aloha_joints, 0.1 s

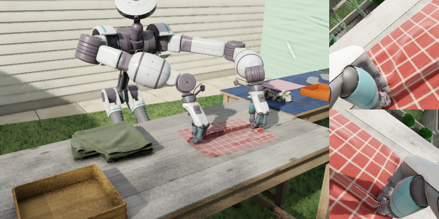R joints 130 28 -115 87 76 -59 68, 838 -64 822, -25 0 -97, 97 -4 -25, 0, tips 18 49 154, 30 64 155, 4 63 156. L joints 113 45 -89 80 75 -64 30, 872 264 822, -25 2 -97, -96 15 25, 0, tips 18 -47 154, 27 -65 155, 3 -62 155. Torso joints 368. Base. Camera 1803 -798 1383, -81 48 -33, 52 86 -2
[1.974, 0.785, -1.552, 1.403, 1.304, -1.112, 0.521, 0.00, 0.018, -0.047, 0.154, 0.027, -0.065, 0.155, 0.003, -0.062, 0.155, 2.263, 0.490, -2.001, 1.524, 1.322, -1.036, 1.189, 0.00, 0.018, 0.049, 0.154, 0.030, 0.064, 0.155, 0.004, 0.063, 0.156, 0.368, 0.000, 0.000, 0.000]

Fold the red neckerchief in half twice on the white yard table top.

[1.971, 0.784, -1.554, 1.396, 1.302, -1.111, 0.516, 0.00, 0.025, -0.082, 0.140, 0.029, -0.044, 0.145, 0.006, -0.050, 0.149, 2.260, 0.490, -2.002, 1.520, 1.321, -1.036, 1.187, 0.00, 0.025, 0.085, 0.139, 0.029, 0.044, 0.145, 0.006, 0.051, 0.149, 0.367, 0.000, 0.000, 0.000]
